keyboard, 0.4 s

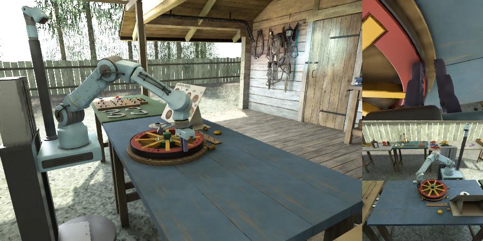R 1 348 872, 5 100 -5, 42 -7 -90, 15. Base. Camera 413, -1 25 97, 100 3 0

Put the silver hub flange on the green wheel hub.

> a1 w3
